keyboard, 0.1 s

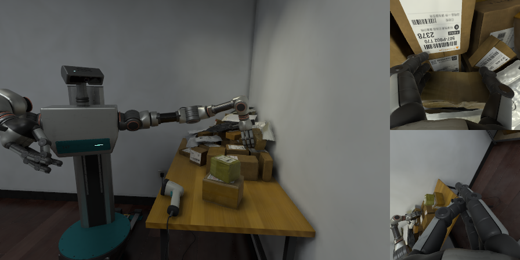R -377 186 490, 85 48 -21, -52 73 -44, 0, tips 0 25 136, 23 9 155, 0 32 156, -23 9 155. L 336 308 1147, 30 94 18, 19 -25 95, 100, tips 0 60 145, 23 -58 147, 0 -58 147, -23 -58 147. Base. Camera 474, 1 21 98, 100 -2 0

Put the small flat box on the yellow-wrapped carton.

R> thumb 0 1 -1 L> d2 e1
